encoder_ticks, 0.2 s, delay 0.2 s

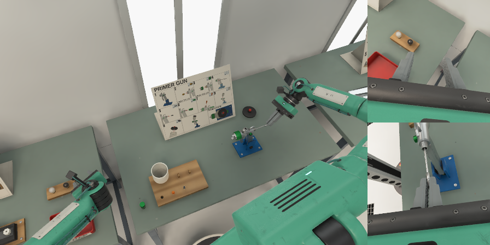R joints 22 84 -45 88 -46 75 -86, 442 -495 184, -4 74 -67, 95 -19 -26, 4. L joints 101 58 -124 122 26 -66 -78, 618 330 258, 74 19 -64, 25 -97 0, 53. Torso joints 817. Base. Camera 114 189 1180, 46 -29 -84, -55 -84 -1
2302,2999,1540,3053,1525,2904,1068,4,3193,2713,636,3431,2343,1300,1161,53,817,0,0,2048

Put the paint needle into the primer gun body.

2304,2995,1541,3068,1518,2894,1083,0,3193,2713,636,3431,2343,1300,1161,53,817,0,0,2048
